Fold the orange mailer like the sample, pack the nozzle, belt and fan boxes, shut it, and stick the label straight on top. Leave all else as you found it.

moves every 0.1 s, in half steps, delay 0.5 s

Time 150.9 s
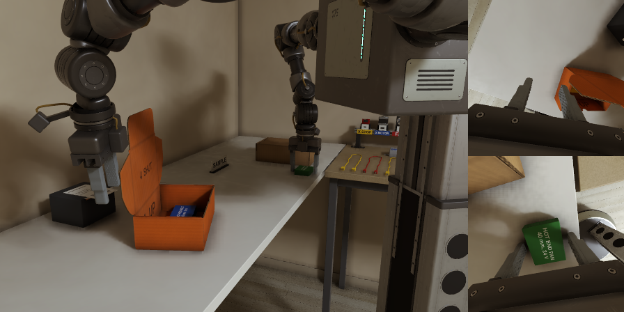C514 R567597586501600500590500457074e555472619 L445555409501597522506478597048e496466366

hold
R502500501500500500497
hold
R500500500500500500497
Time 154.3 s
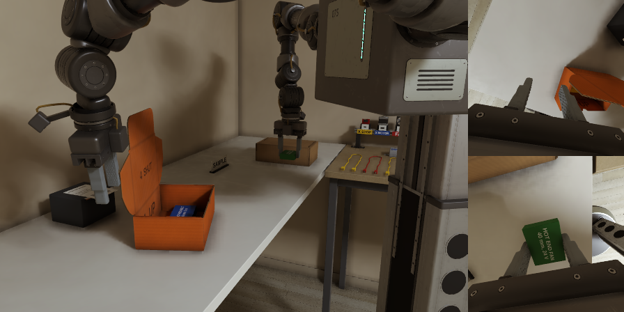C514 R547581586500600500592500460054e552455616 L445555409501597522506478597048e496466366

R416492428502492501500
R428490416500492500500
R437490415500492500500e452646475
R450492430e436592467
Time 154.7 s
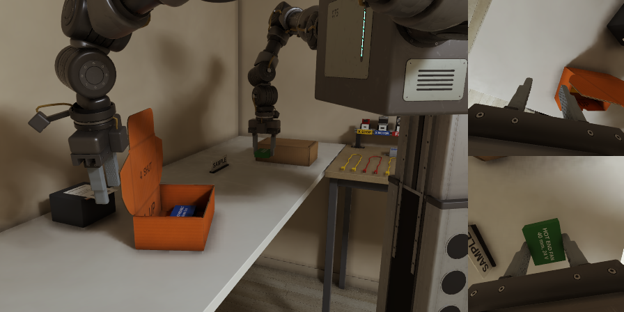C514 R525580589500600500594500465054e549463617 L445555409501597522506478597048e496466366

R460494447503496499500e432534472
R470494458503496499500e438502477
R471494461500496500500e445492480
R467494451499496502500e438494473
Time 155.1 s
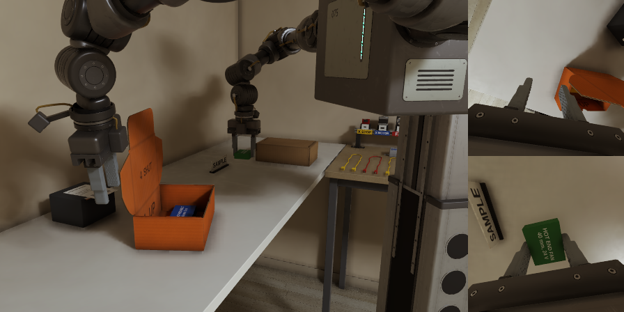C514 R508578574500600499595500470054e544491615 L445555409501597522506478597048e496466366

R457492435500494500500e417494459
R447490417500494500500e399490442
R447488407500494500500e397488432
R455488399500492500500e399486422
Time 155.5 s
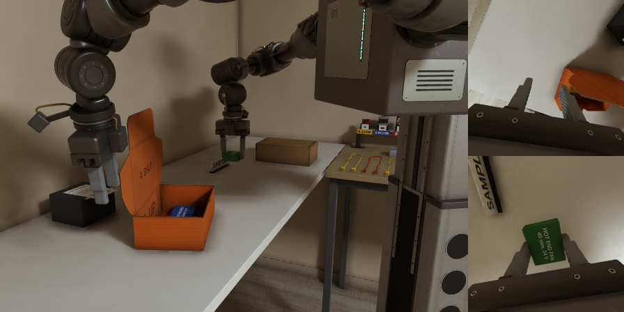C514 R499577563501600501596500473054e530495610 L445555409501597522506478597048e496466366

R463488392500492500500e398476413
R470488390500492500500e402466404
R472488389500492500500e409454399
R472490391498494499500e421450393
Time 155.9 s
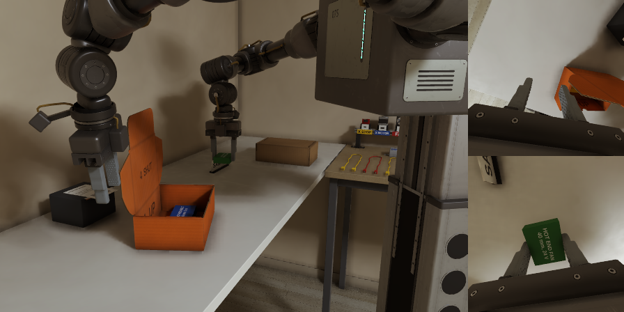C514 R490576550500600500597500477054e512493600 L445555409501598522506478597048e496466366

R472490391498494499500e429442388
R472490391500492500497e440448384
R472488391499492502497e451456384
R472488389499492502497e462472389
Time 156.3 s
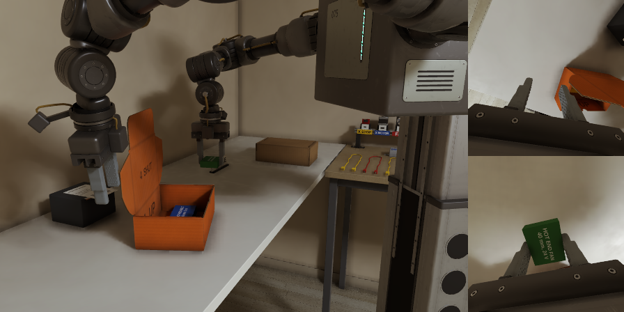C514 R482573525500600501599500483054e491487580 L445555409501597522506478597048e496466366

R472490391500494500500
R473500394500494500497
R476524406498494499497
R482554427498494499500
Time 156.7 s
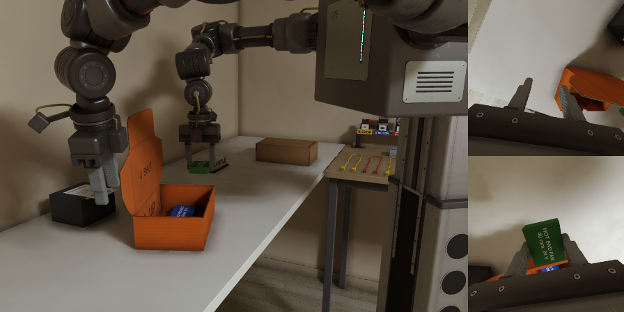C514 R475571502500600501599500488054e478476556 L445555409501597522506478597048e496466366

R489584460
R497594488
R501570503499500502500
R501536503499500502512
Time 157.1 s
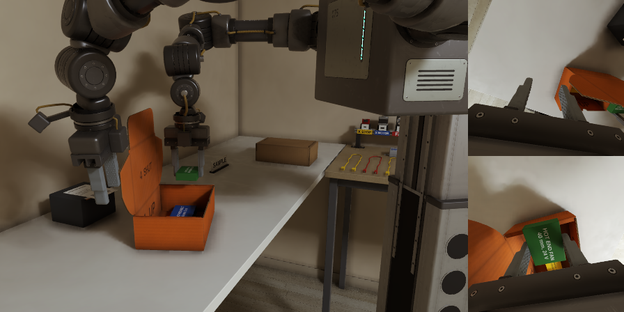C514 R470571483500600501600500492054e473477535 L445555409501597522506478597048e496466366

R499512502
hold
R502500501
hold
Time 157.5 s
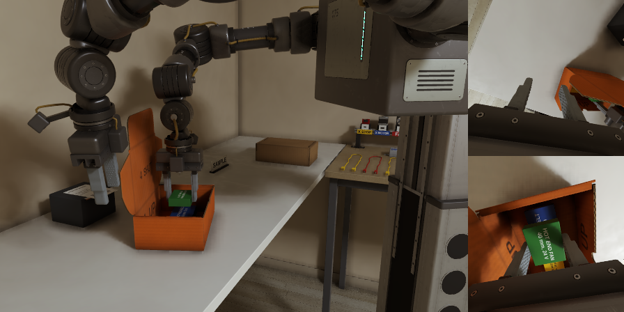C514 R468587475501600501600499494054e473489527 L445555409501597522506478597048e496466366

hold
hold
hold
R500452500
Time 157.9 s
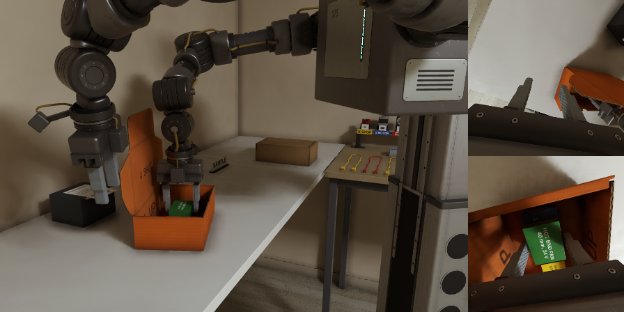C514 R468590476500600500600500494066e474490527 L445555409501597522506478597048e496466366

R500406500
R498378499500494500500
R500382500500486500460e498402505
R497380497500476500460e504378495 Le499502502
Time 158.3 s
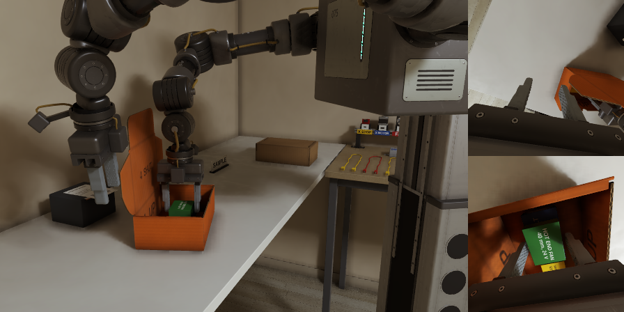C514 R468590476500600500600500494066e474490528 L445555409501597522506478597048e496466366

R494384493500466500460e511382494
R493388495503462499460e516402498
R490384493500460500468e520410500
R485388495500458500500e526406496
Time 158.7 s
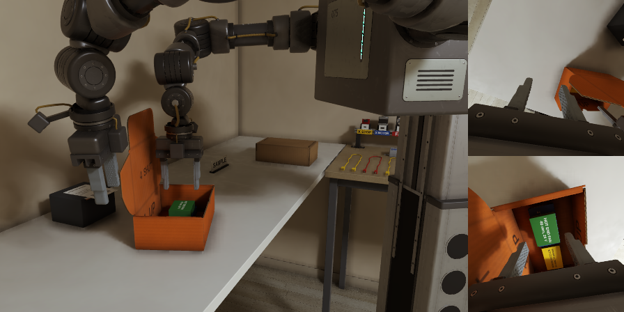C514 R468569476500600500600500498061e473475530 L445555409501597522505478597048e496466366

R476394496500458500500e532404492
R462396496500460500500e532414486
R451408496501460498500
R434446497500460500500
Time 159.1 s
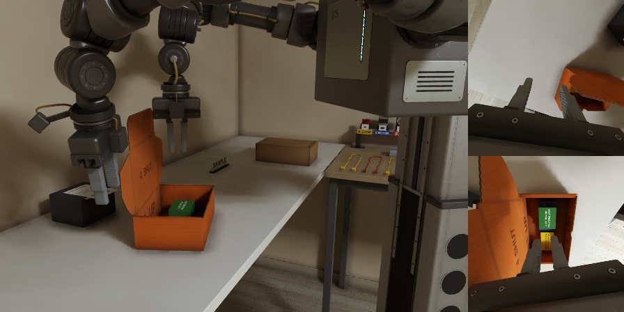C514 R466545474500600500597500524004e476453530 L445555409501597522505478597048e496466366

R423486501502462501500
R444504504502474501500
hold
hold
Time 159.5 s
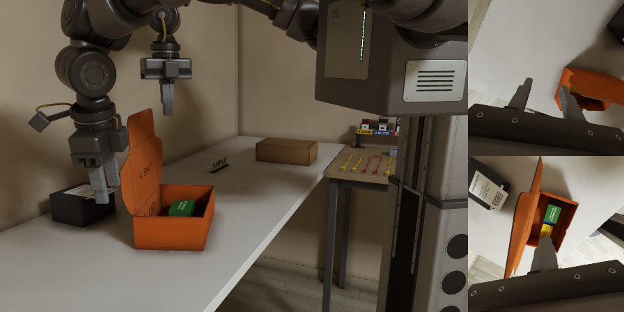C514 R459523474500600500586500551000e482435528 L445555409501597522506478597048e496466366

R504500502
hold
hold
R498502499
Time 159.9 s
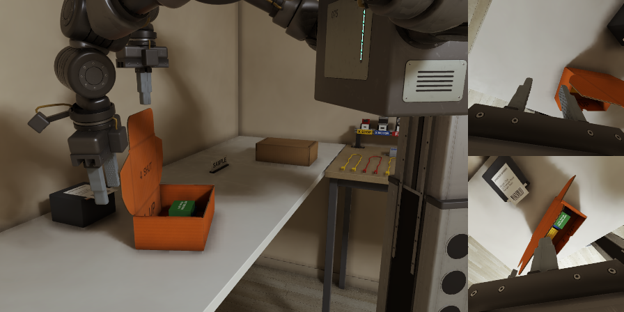C514 R448522474500600501575499566000e482435523 L444555409501597522506478597048e496467366

R498502499
R501502498
hold
hold
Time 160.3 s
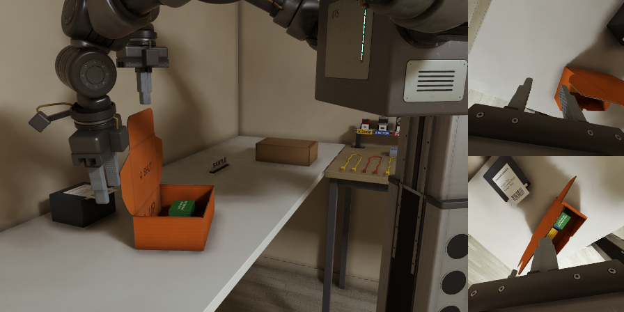C514 R448522474500600501575500566000e482435523 L445555409501597522506478597048e496467366

hold
R499512502498500499500
R501522503
R507520503
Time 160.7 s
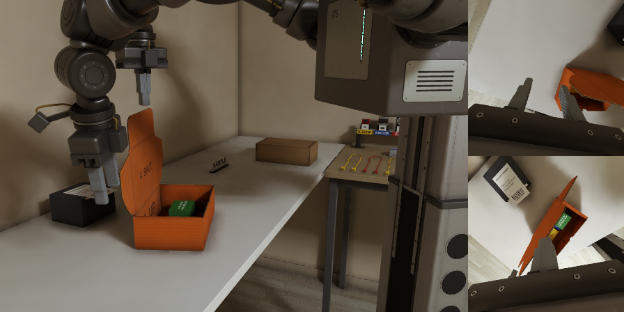C514 R448522474500600501575500566000e482435523 L445555409501597522506478597048e496467366

R514512502
R527508499
R539512500
R548518499
